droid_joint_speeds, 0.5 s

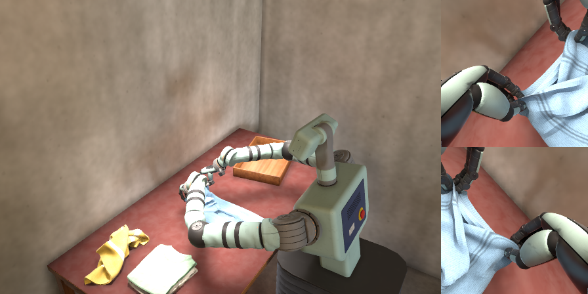R joints 78 41 -58 82 68 -70 71, 669 -73 74, 7 14 -99, 98 19 10, 0, tips 13 37 102, 17 48 105, 3 49 104. L joints 79 39 -57 82 66 -71 72, 668 59 74, 8 -13 -99, -98 20 -10, 0, tips 15 -35 103, 19 -48 105, 3 -47 105. Torso joints 177. Base. Camera -277 1127 1151, 50 -71 -50, -82 -57 -2

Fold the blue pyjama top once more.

[-0.01, 0.12, 0.03, 0.33, -0.05, -0.16, 0.25, 1.00, 0.000, 0.000, 0.000, 0.000, 0.000, 0.000, 0.000, 0.000, 0.000, -0.02, 0.13, 0.04, 0.34, -0.05, -0.14, 0.24, 1.00, 0.000, 0.000, 0.000, 0.000, 0.000, 0.000, 0.000, 0.000, 0.000, 0.000, 0.000, 0.000, 0.000]
